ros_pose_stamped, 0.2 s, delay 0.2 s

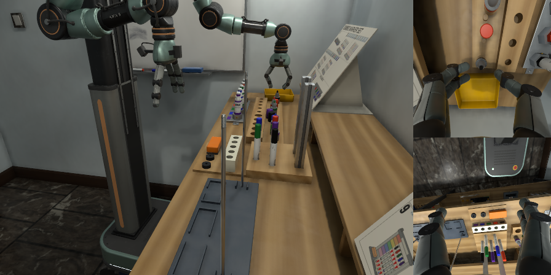R 242 -241 998, 0 0 -100, 0 100 0, 126, tips 0 -75 146, 12 74 147, -12 74 147. L 504 378 895, 0 0 -100, -100 -8 0, 43, tips 0 31 145, 12 -30 147, -12 -30 146. Base. Camera 583 -932 1201, -29 87 -41, 95 31 -2
right_pose: {position: {x: 0.2424, y: -0.2410, z: 0.9977}, orientation: {x: 0.000, y: -1.000, z: 0.001, w: 0.001}}
right_gripper: {position: 0.1261}
right_thumb: {thumb_x: 0.0000, thumb_y: -0.0749, thumb_z: 0.1456}
right_index: {index_x: 0.0115, index_y: 0.0736, index_z: 0.1467}
right_middle: {middle_x: -0.0115, middle_y: 0.0736, middle_z: 0.1467}
left_pose: {position: {x: 0.5044, y: 0.3780, z: 0.8948}, orientation: {x: 0.736, y: -0.677, z: 0.000, w: 0.003}}
left_gripper: {position: 0.0434}
left_thumb: {thumb_x: 0.0000, thumb_y: 0.0306, thumb_z: 0.1452}
left_index: {index_x: 0.0115, index_y: -0.0300, index_z: 0.1467}
left_middle: {middle_x: -0.0115, middle_y: -0.0298, middle_z: 0.1462}
base: {forward: 0.0000, left: 0.0000, turn_left: 0.000}

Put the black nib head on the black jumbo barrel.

right_pose: {position: {x: 0.2430, y: -0.2409, z: 0.9976}, orientation: {x: 0.000, y: -1.000, z: 0.001, w: 0.001}}
left_pose: {position: {x: 0.5048, y: 0.3785, z: 0.8872}, orientation: {x: 0.736, y: -0.677, z: 0.000, w: 0.003}}
left_gripper: {position: 0.0421}
left_thumb: {thumb_x: 0.0000, thumb_y: 0.0287, thumb_z: 0.1452}
left_index: {index_x: 0.0115, index_y: -0.0275, index_z: 0.1467}
left_middle: {middle_x: -0.0115, middle_y: -0.0278, middle_z: 0.1462}
